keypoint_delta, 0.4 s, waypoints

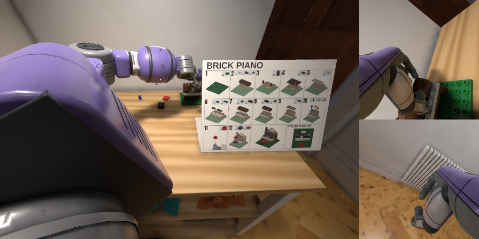R 527 65 -347, 1 100 0, 98 0 -18, 7, tips 17 31 107, 18 63 108, 6 44 74, -10 40 66. L 99 327 649, -3 90 43, -73 27 -63, 16, tips 17 -25 106, 17 -67 107, 6 -43 74, -10 -41 65. Base. Head 60 40. Camera 391, 0 64 76, 100 0 0

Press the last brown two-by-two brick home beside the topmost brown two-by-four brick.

R500500500505500499496500500t500501500i500500500m500500500r500500500 L502498499510494512487502493t500494498i501506498m500500495r500500496 B500500500
